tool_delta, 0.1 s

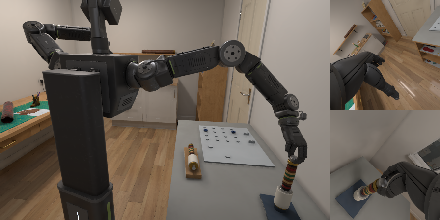R 478 376 600, 0 100 0, -1 0 -100, 24, tips 13 22 104, 20 59 105, 5 57 105, -9 36 47, -18 35 43. L -356 113 1258, 0 100 0, -38 0 -92, 81, tips 13 10 103, 18 -89 104, 3 -89 105, -11 -90 102, -24 -88 86. Base. Camera 626, 1 31 95, 100 -2 0

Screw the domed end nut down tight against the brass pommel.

R500500499500500441502t500499500i500501500m500501500r500500500l500500500 L500500500500500500500 B500500500
